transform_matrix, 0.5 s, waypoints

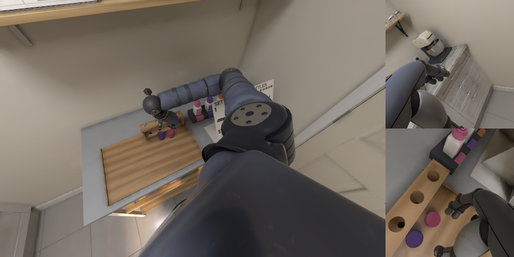R 446 -306 149, 26 22 -94, -35 -88 -31, 54, tips 15 12 124, 23 81 126, 7 82 125, -10 40 66, -22 39 59. L 429 420 390, 32 11 -94, -88 -32 -34, 96, tips 15 12 123, 21 -106 124, 4 -106 125, -13 -107 122, -28 -104 102. Base. Head -54 55. Camera 93 -57 705, 34 -46 -82, -81 -59 0
right matrix: 0.898 -0.351 0.264 0.446 -0.411 -0.884 0.222 -0.306 0.156 -0.308 -0.939 0.149; gripper: 0.054; thumb: 0.015 0.012 0.124; index: 0.023 0.081 0.126; middle: 0.007 0.082 0.125; ring: -0.010 0.040 0.066; little: -0.022 0.039 0.059
left matrix: 0.339 -0.884 0.324 0.429 -0.941 -0.319 0.113 0.420 0.003 -0.343 -0.939 0.390; gripper: 0.096; thumb: 0.015 0.012 0.123; index: 0.021 -0.106 0.124; middle: 0.004 -0.106 0.125; ring: -0.013 -0.107 0.122; little: -0.028 -0.104 0.102
base: 0.000 0.000 0.000
head: -0.942 0.961

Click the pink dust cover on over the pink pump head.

right matrix: 0.898 -0.347 0.271 0.455 -0.410 -0.884 0.224 -0.329 0.162 -0.312 -0.936 0.076; thumb: 0.015 0.011 0.124; little: -0.021 0.039 0.059
left matrix: 0.339 -0.883 0.324 0.429 -0.941 -0.319 0.114 0.420 0.002 -0.343 -0.939 0.391
head: -0.941 0.961
